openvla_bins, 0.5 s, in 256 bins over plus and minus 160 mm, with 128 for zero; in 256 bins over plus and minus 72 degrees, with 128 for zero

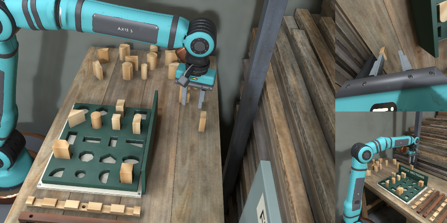R 77 -29 1036, -5 74 67, -96 -22 18, 40. Camera 791, 4 -75 -67

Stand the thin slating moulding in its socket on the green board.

145 147 153 128 122 122 93
